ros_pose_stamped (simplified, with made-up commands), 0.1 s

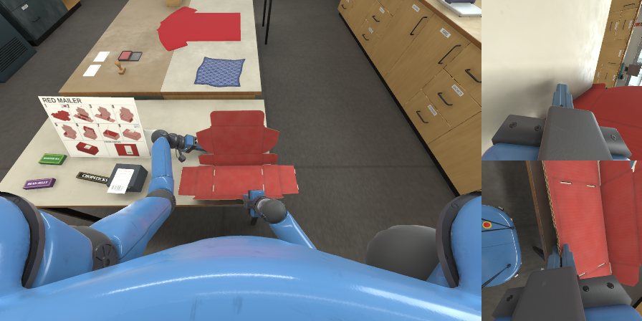R 334 -26 843, 46 35 -82, 87 1 49, 7. L 597 177 836, 17 -77 -62, -7 -63 77, 0. Base. Head 0 60. Camera 96 0 1583, 50 0 -87, 0 -100 0
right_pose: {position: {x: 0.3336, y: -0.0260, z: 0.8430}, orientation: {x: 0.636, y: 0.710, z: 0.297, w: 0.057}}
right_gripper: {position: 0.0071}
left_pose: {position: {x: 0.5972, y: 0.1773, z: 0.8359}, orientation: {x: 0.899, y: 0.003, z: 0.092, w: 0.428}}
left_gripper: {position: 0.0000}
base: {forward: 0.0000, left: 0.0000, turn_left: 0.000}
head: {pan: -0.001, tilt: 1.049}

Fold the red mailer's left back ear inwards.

right_pose: {position: {x: 0.3395, y: -0.0261, z: 0.8413}, orientation: {x: 0.654, y: 0.712, z: 0.256, w: 0.011}}
right_gripper: {position: 0.0005}
left_pose: {position: {x: 0.5976, y: 0.1771, z: 0.8355}, orientation: {x: 0.899, y: 0.003, z: 0.092, w: 0.428}}
left_gripper: {position: 0.0002}
base: {forward: -0.0001, left: -0.0001, turn_left: 0.000}
